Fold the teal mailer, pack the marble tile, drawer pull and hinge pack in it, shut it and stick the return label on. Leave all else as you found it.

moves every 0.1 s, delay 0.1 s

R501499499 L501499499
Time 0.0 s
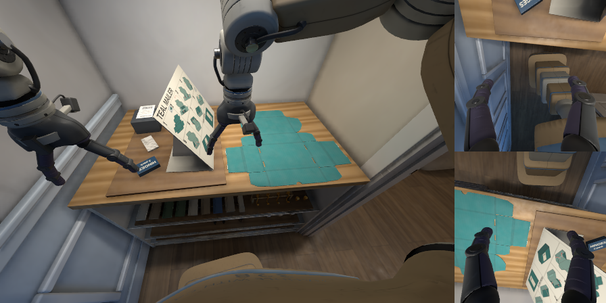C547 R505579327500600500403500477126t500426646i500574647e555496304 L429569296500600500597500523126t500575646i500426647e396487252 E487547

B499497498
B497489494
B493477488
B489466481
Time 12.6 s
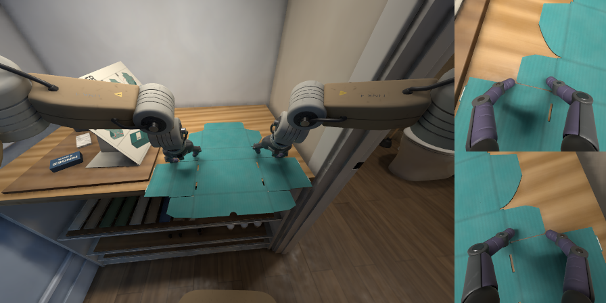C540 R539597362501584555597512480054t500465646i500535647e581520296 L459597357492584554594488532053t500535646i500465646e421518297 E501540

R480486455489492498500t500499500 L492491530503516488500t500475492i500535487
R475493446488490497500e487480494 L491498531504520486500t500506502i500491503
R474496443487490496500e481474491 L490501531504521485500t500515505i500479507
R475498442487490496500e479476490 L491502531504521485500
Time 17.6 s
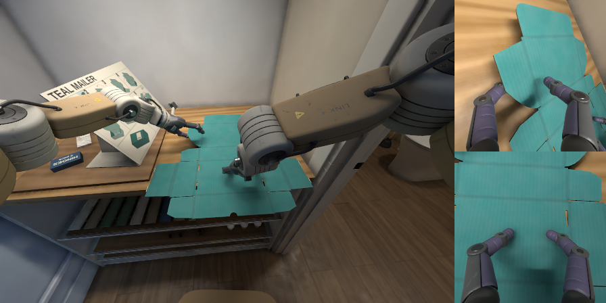C540 R512599340496581558600500507055t500464646i500536646e560513294 L466591387558568545581450470047t500531646i500468646e412535299 E501540

L501461477506513504500
L501462472506513504500i500503500
L501464468506513503500i500504500
L501468464506513503500
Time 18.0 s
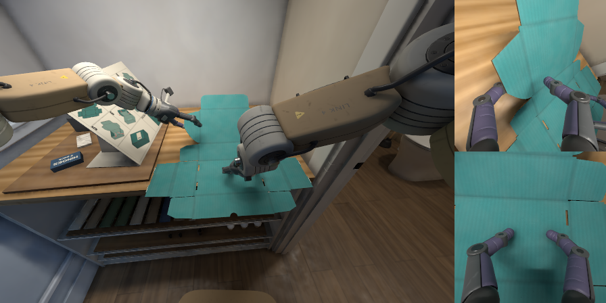C540 R512599340496581558600500508055t500464646i500536646e560513294 L466575378562567541577458452049t500531646i500466647e404524295 E501540

R501505498499500500500t500499501 L502473462506513503500i500506499
Ri500501502 L502478458506512503500
Rt500499501 L502484457505512503500i500507499
L502489454505512503500i500507499
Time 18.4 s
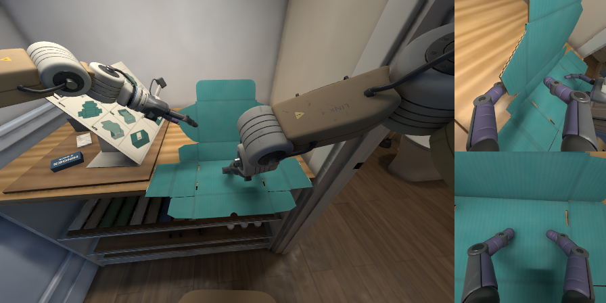C540 R512599340496581558600500508055t500464646i500536647e560513294 L467566361566566536569466436048t500531646i500467647e393517287 E501540

R501505499 L502494455505511502500i500507499
L502498460505510501500i500507499
Ri500502501 L502502468504508501500
L502503474503507501500
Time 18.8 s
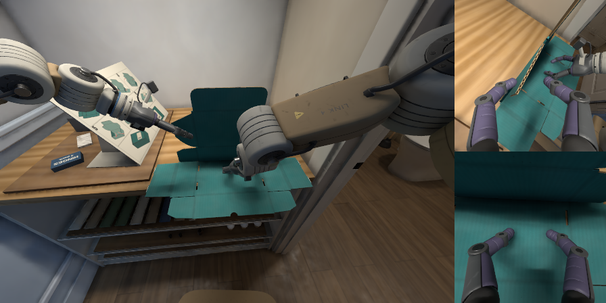C540 R512599340496581558600499508055t500464646i500536647e560513294 L467564344569565531559474424046t500531646i500469647e383515279 E501540

L502503481502505501500e494499493
Rt500498500 L501499502499500500500
L500496524496494499500i500504499
L501496541494491499500
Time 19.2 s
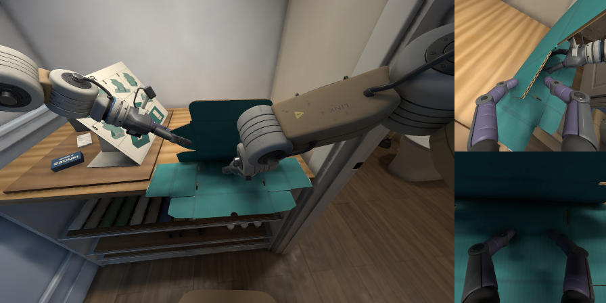C540 R512599340496581558600499508055t500464646i500536647e560513294 L467565342570565530557475422043t500531646i500472646e381515276 E501540

Ri500502500 L500499548493488498500i500501500
L500504551492486498500
L499511551492486498500i500499500
Ri500502501 L498518547493486497500i500498500
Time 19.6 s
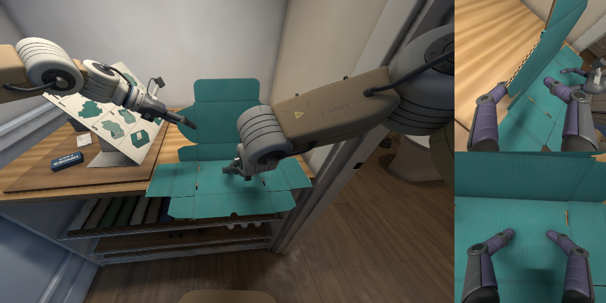C540 R512599340496581558600500508055t500464646i500536646e560513294 L467566362566567534568465436043t500531646i500472646e391515285 E501540

L493524543494485497500
Rt500498501 L481528533494485497500i500498500
L472529521493486498500
L471530502489485500500
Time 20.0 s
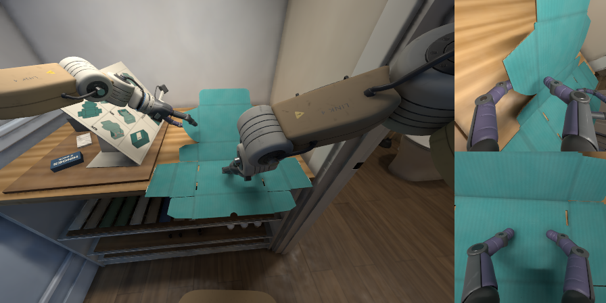C540 R512599340496581558600500508055t500464646i500536646e559513294 L461576378562568540577456454045t500531646i500470646e401522293 E501540

L478530485484485502500
Rt500497500 L489529472481486503500
L500526468481489503500
L511520471484493502500
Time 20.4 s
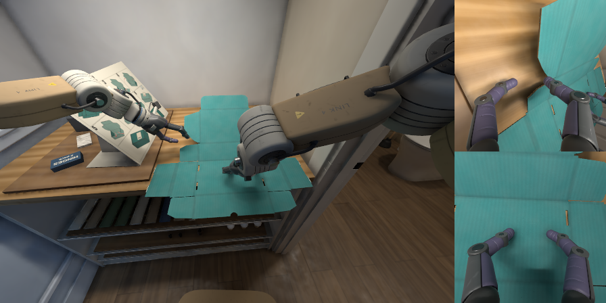C540 R512599340496581558600500508055t500464646i500536646e560513294 L453590371553578534585450482045t500531646i500470646e399526293 E501540

L519513478489496501500
Rt500497501 L523506488494498501500
L522502496
L514499500
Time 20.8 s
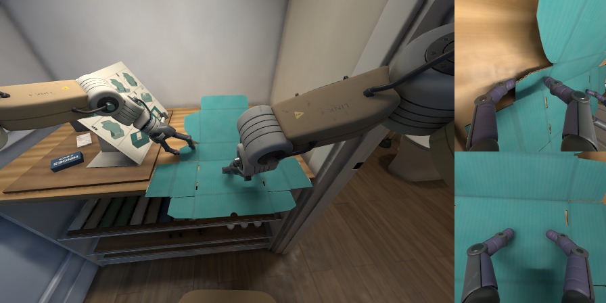C540 R512599340496581558600500508055t500464646i500536646e559513294 L460595364550583526586450494045t500531646i500470646e401526294 E501540

hold
hold
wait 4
Ri500503502 L501499500
hold
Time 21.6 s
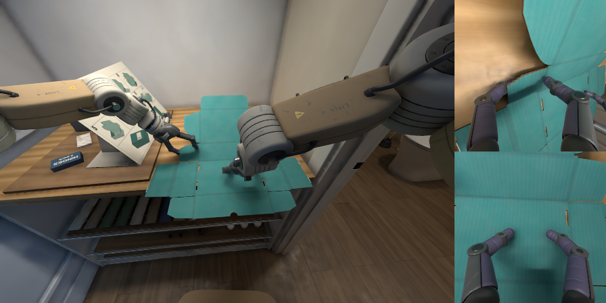C540 R512599340496581558600500508055t500464646i500536646e560513294 L462595364550583526586450494045t500531646i500470646e403526295 E501540

hold
hold
Ri500503501 L500494495501500502500t500495500i500504501
L500490490502499504500
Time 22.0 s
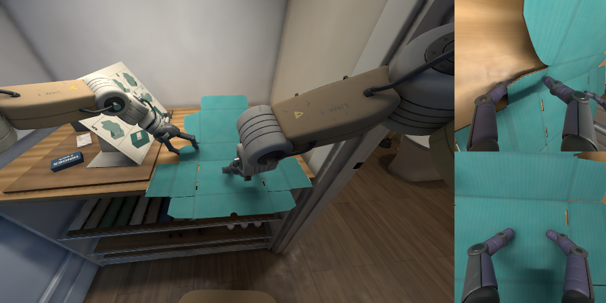C540 R512599340496581558600499508055t500464646i500536647e559513294 L462595364550583526586450494045t500531646i500470646e404526296 E501540

L502487488502499504500t500494500i500505500
L503487489502499504500t500494500i500499500
Ri500504501 L505489490501498506500t500495500
L507490491502498508500t500494500i500498500
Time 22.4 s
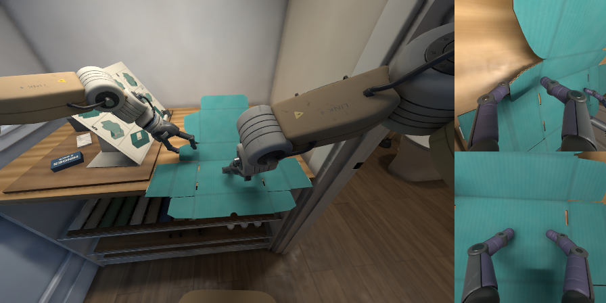C540 R512599340496581558600499508055t500464646i500536647e559513294 L463591361545584529589455493035t500525646i500473647e401522294 E501540

Rt500496501 L509491492502498509500t500495500
Rt500496500 L510491492502497510500t500495500
L511492493502496510500t500495500
L512493494502496511500t500495500
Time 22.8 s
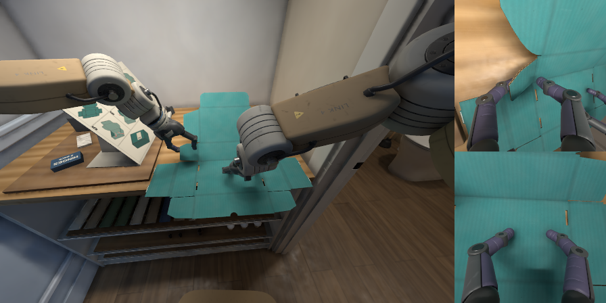C540 R512599340496581558600499508055t500464646i500536647e559513294 L465588358533588533594466496032t500518646i500470647e406517294 E501540

L512495495502496512500t500495500
Ri500504501 L514497497502495513500t500495500
L515497498503495513500t500495500
L515498498502495512500t500495500
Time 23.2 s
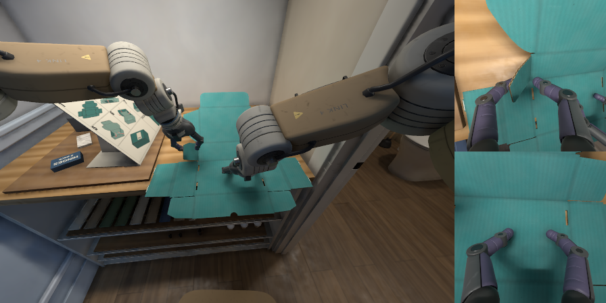C540 R512599340496581558600499507056t500463646i500536647e559513294 L470586356516592537598483501026t500512646i500469647e419511295 E501540

Rt500498501 L510498498501497508500t500495500
L505498498501499503500t500496498i500509498
Ri500505501 Lt500490494i500520494
Lt500485490i500530489
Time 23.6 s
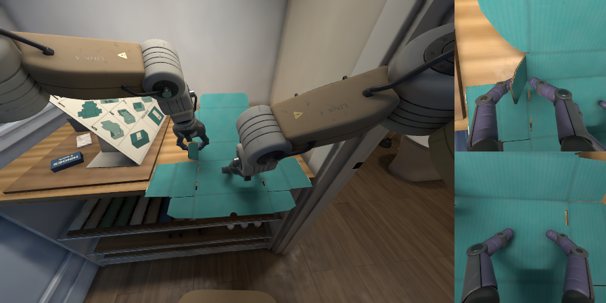C540 R512599340496581558600500508056t500463646i500536647e559513294 L473586356503592539600494505019t500506646i500470647e430510295 E501540

Lt500486491i500528489
Lt500487494i500522491
L501499498t500488495i500519493
L503500492501498503500t500490496i500517494
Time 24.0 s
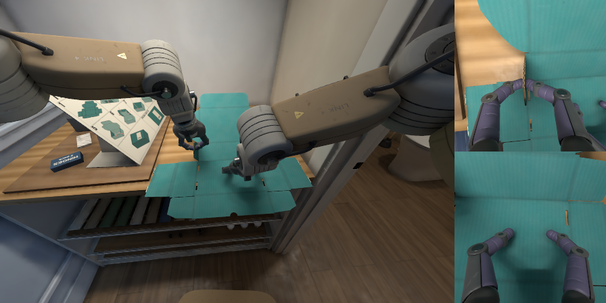C540 R512599340496581558600500508056t500463646i500536647e559513294 L473586356504592540600494505000t500498641i500484643e430510295 E501540

Rt500498500 L506503485502497505500t500492496i500516494
L507505481502497504500t500493496i500516494
L505508481502496501500t500494497i500515495
L504510481502496499500i500514495
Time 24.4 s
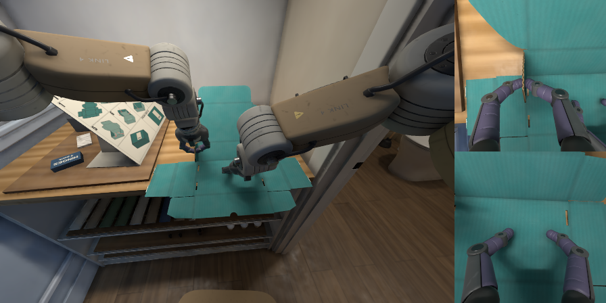C540 R512599340496581558600500508056t500463646i500536646e559513294 L474586351498591542600498508000t500497642i500483644e433509295 E501540

Rt500499501 L505512483502495498500i500513495
L505515485503494498500t500494497e503504502
L505516487503495498500
L503516492501497498500i500512496
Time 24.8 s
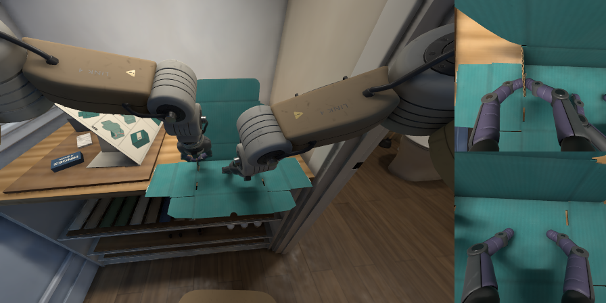C540 R512599340496581558600500508056t500463646i500536647e559514294 L476591345496589546599496516000t500498643i500483644e433509295 E501540

L501517496
Rt500499500 L500519498i500511497
L500520498
L500519499
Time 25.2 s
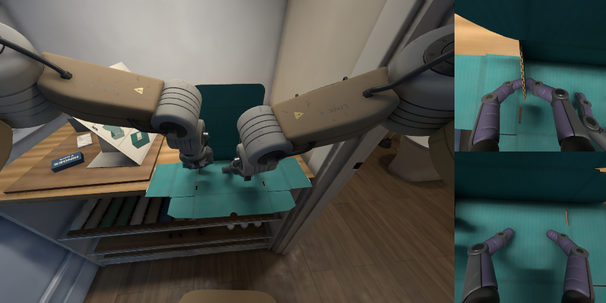C540 R512599340495581558600500508056t500463646i500536646e559514295 L477597343497588547598494518000t500498643i500484644e434513297 E501540

L500518499
L500514498
hold
hold
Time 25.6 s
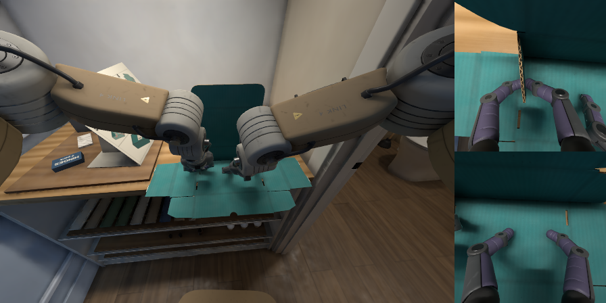C540 R512599341496581558600500508056t500463646i500536646e559514295 L477600344496588548598494518000t500498642i500483643e434515298 E501540

R501491494498501501500
R501478487497504503500
R498477481496513510500t500501500i500500499
R494485476493523517500i500497499
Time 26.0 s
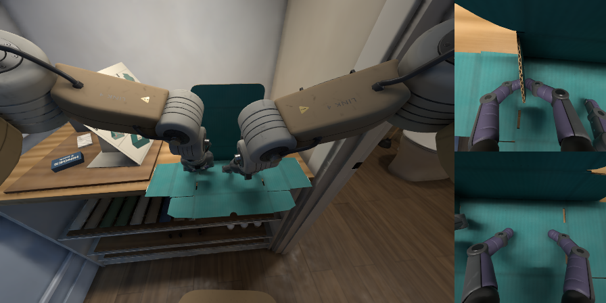C540 R512595338495582557600502505060t500462646i500540647e560511294 L477600344496588548598494518000t500497642i500483642e434515298 E501540

R492490474491528521500e504494497
R492492474490529522500i500498500e504489494
R493493474490529521500e506490495
R492493474490529521500
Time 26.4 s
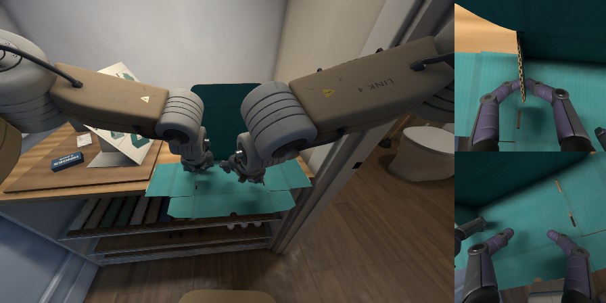C540 R509590327491587549590528467057t500463646i500537647e562507292 L477600344496588548598494518000t500497642i500483642e434514297 E501540

R492496476490529521500
R492499476490530522500
R491503478490530521500
R490506479490530521500
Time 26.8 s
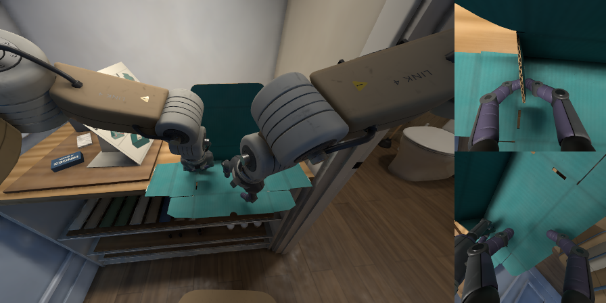C540 R505589317483589542556544430056t500463646i500536647e566507292 L477600344496588548598494518000t500497642i500483642e434514298 E501540

R490509480491529521500
R491512481491528519500
R494523488494519513500
R497532498497508506500
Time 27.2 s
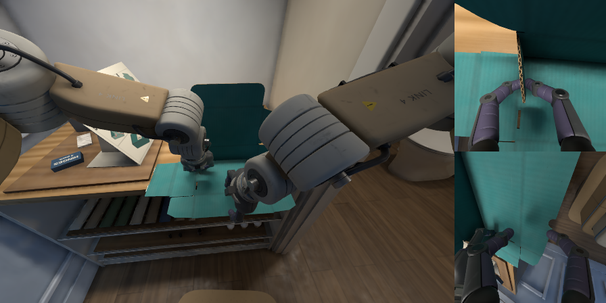C540 R501593308474588540508543410056t500463646i500536647e566512295 L477600344496588548598494518000t500497642i500483642e434514298 E501540

R498523509e502518507
R499508516
R499500513
hold
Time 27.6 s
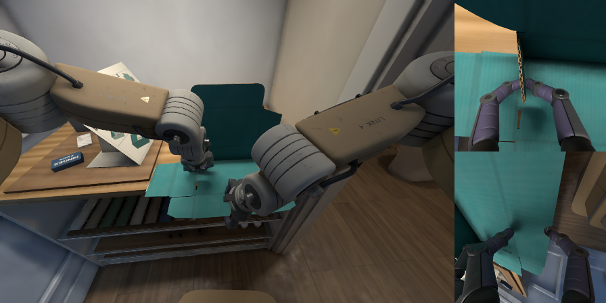C540 R500603311472588539499540409056t500463646i500536647e566520298 L477600344496588548598494518000t500497642i500483642e434515298 E501540

R500499500
hold
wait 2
R499499500
R498499501
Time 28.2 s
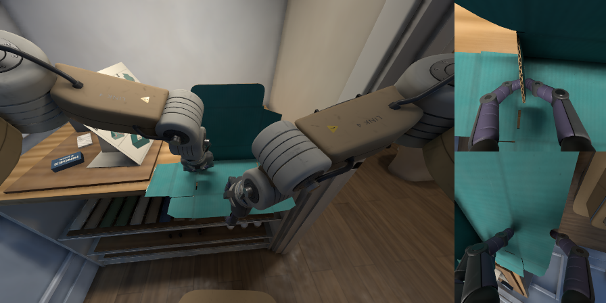C540 R500603312472588539499541409056t500463646i500536647e566520298 L477600344496588548598494518000t500497642i500483642e434515298 E501540

R498499501
hold
Ri500499500
hold
R500497500500502501500
R500489500499507504500
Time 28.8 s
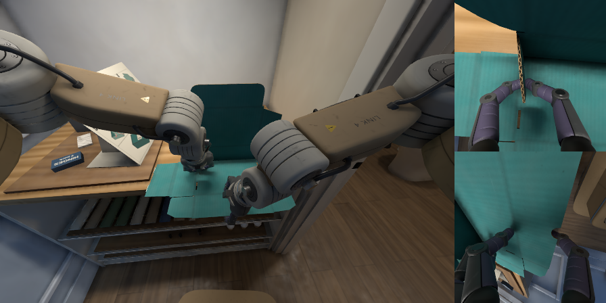C540 R500603313472588539499541409056t500463646i500537647e566520298 L477600344496588548598494518000t500497642i500483642e434515298 E501540

R500482500498513507500
R500480501498515509500i500498500
R499483502498515509500
R499483503498516510500
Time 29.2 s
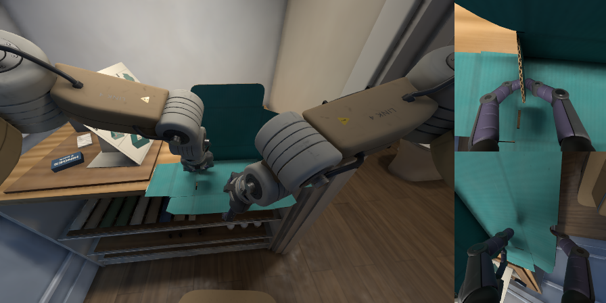C540 R500597313470586542482538409058t500463646i500538647e567518297 L477600344496588548598494518000t500497642i500483642e434515298 E501540

R499483504497516510500
R499483508497515511500i500496500
R499482513496514511500i500495499
R500482519496514511500
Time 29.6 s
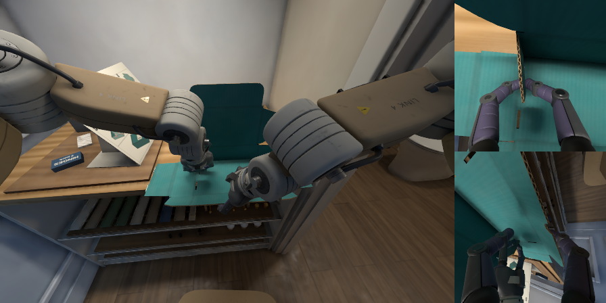C540 R500591315468583546458531415058t500463646i500538647e570516296 L477600344496588548598495518000t500497642i500483642e434515298 E501540

R500486524496512511500i500494499
R499491526497511511500
R501496528497510510500
R505501528497509507500i500493499e513511502
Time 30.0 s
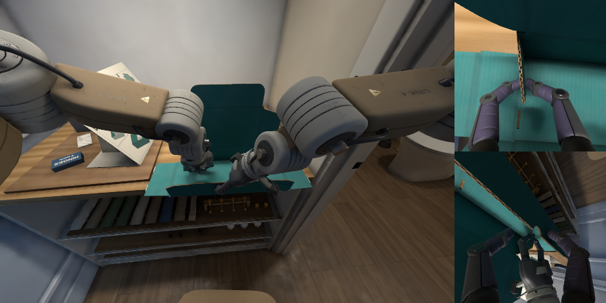C540 R500586324464581547440518422058t500463646i500538647e576518297 L477600344496588548598495518000t500497642i500483642e434515298 E501540

R510505526497507504500e512509501
R512507521497504501500i500491499
R512508517498502498500i500490499
R512508513498502497500
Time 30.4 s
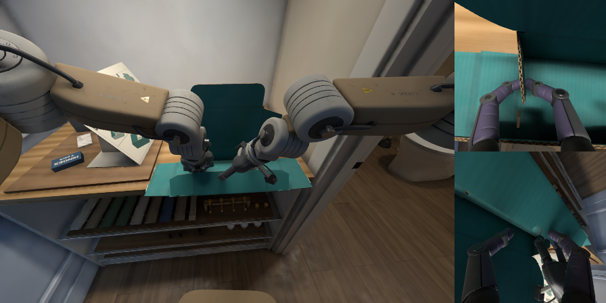C540 R503588334463581546433510427058t500463646i500539647e581521297 L477600344496588548598494518000t500497642i500483642e434515298 E501540

R510507510499501497500i500491499
R507506507
R505506505i500486499
Ri500484499
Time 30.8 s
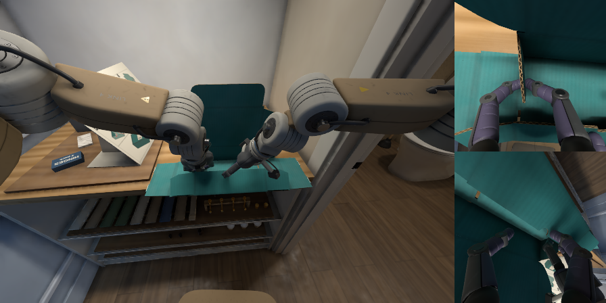C540 R506589338465583544432510427062t500463646i500542646e583522298 L477600344496588548598494518000t500497642i500483642e434515298 E501540

R503505503i500482499
R501504501t500508500i500487500
R496499495502501500500t500511500i500486501
R489494487504500501500t500506500i500487501
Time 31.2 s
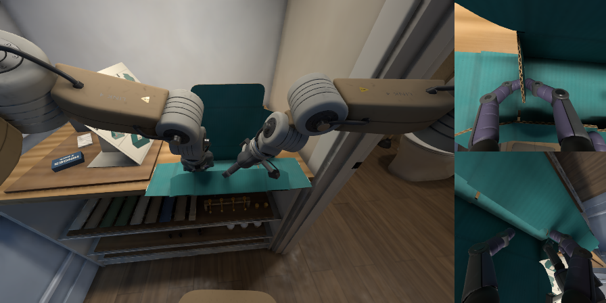C540 R506589337464583544432509427057t500467646i500541646e583523298 L477600344496588548598494518000t500497642i500483642e434515298 E501540

R484491481505498501500t500505499i500488500
R484489477505496499500t500505499i500496499
R489486474504494496500t500513496i500486496
R495483475504492493500t500514496i500486496
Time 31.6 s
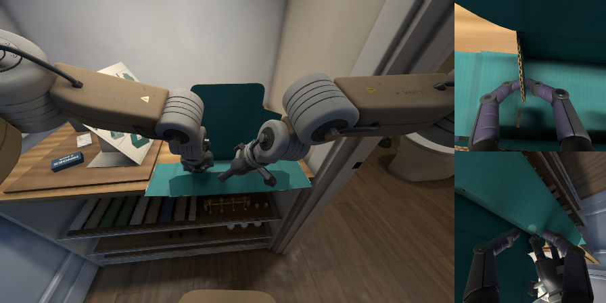C540 R501585329462580547435513425037t500476646i500529646e580520297 L477600344496588548598495518000t500497642i500483642e434515298 E501540

R498480479503492492500t500505499i500495499
R501480485503492491500t500491503i500503503e491473489
R513482495505490486500i500506503e496467484
R526484503507487480500e501469483
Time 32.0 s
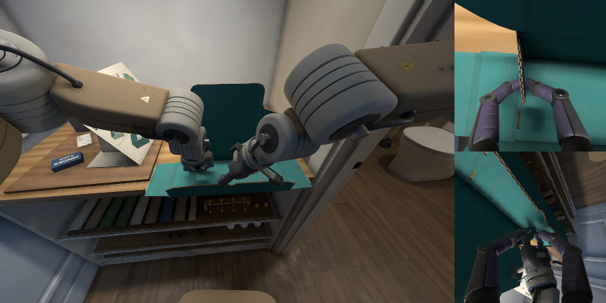C540 R501578321466581547447525419027t500479645i500523646e576511294 L477600344496588548598495518000t500497642i500483642e434515298 E501540

R534485509508485476500e503470481
R535485515508484475500e501473481
R530487531507485477500e499485489
R525489545506487479500
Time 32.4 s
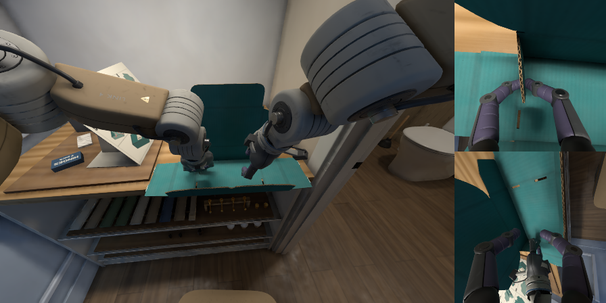C540 R515572327483584552478548415033t500475646i500525647e577498286 L477600344496588548598495518000t500497642i500483642e434515298 E501540

R521491552505488481500
R517493549505490484500
R512496540504494489500
R510498528502498493500
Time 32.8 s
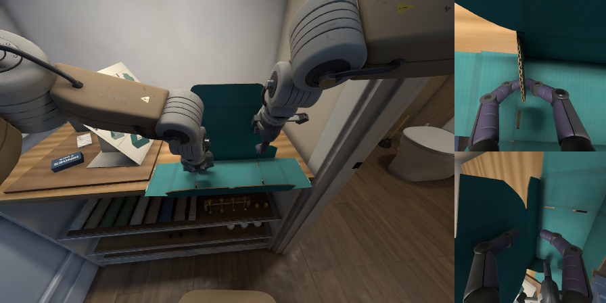C540 R524568348496583555505555417033t500475646i500525647e574497286 L477600344496588548598495518000t500497642i500483642e434515298 E501540

R515502508501500494500
R524506492501500493500
R534512485502500491500
R541518485502500491500t500499500e520499497
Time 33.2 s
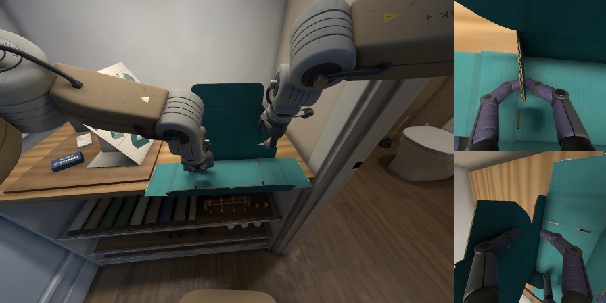C540 R533570350504583556512556418033t500475646i500525647e574498287 L477600344496588548598494518000t500497642i500483642e434515297 E501540

R543523491502500492500
R540528499503500494500
R527535510505499497500
R514538519506499499500
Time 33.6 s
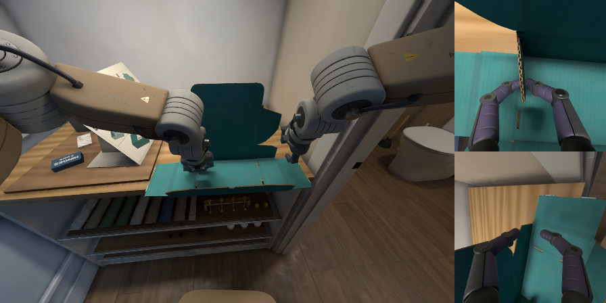C540 R550581348512579560518558420034t500474646i500525647e583500287 L477600344496588548598495518000t500497642i500483642e434515298 E501540

R500531527505500500500
R489519529503500502500
R481508517501499504500
R479502501500499505500
